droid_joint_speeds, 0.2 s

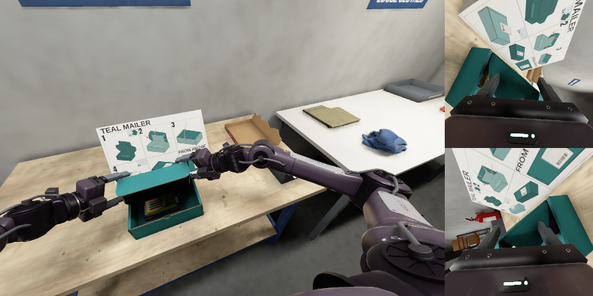R joints 45 54 -54 112 -33 -9 -26, 559 -53 176, 53 70 -48, -24 -42 -88, 82. L joints 38 70 -49 113 -29 3 -26, 554 157 176, 56 -68 -48, 26 -40 88, 83. Torso joints 734. Base. Head -21 41. Camera 132 -29 633, 70 -27 -66, -36 -93 0

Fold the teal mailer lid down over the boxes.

[-0.30, 0.21, -0.13, 0.22, 0.56, 0.05, -0.84, 0.26, -0.34, 0.23, -0.11, 0.20, 0.61, 0.09, -0.75, 0.25, 0.000, 0.000, 0.000, 0.00, 0.00, 0.00]
